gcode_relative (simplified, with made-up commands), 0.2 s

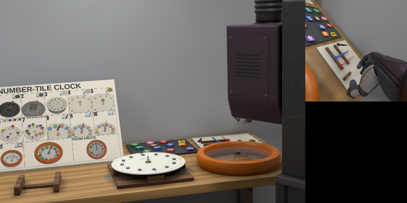R 473 -431 872, -1 1 -100, 95 -30 -1, 21, tips 13 16 91, 14 63 92, 5 37 62, -8 33 55, -18 33 50. Base. Camera -662 994 1276, 74 -65 -17, -67 -74 -4

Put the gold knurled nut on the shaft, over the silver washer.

G91 G1 X-2.7 Y-33.4 Z-27.2 A-0.2 B-0.4 C-6.4 S21.4
